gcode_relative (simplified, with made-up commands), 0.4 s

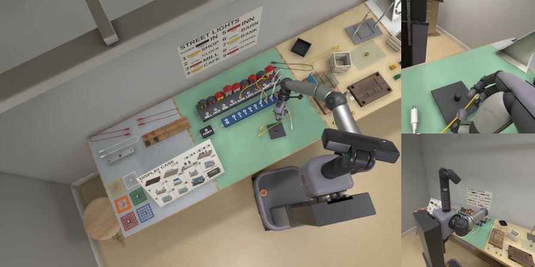R 424 13 86, -41 -24 -88, -53 85 2, 11, tips 14 23 90, 15 56 92, 5 36 62, -8 34 55. Base. Camera -28 440 1687, 28 3 -96, -21 -97 -9

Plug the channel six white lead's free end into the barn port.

G91 G1 X-12.5 Y-21.1 Z-6.1 A-2.5 B2.5 C2.5 S10.9
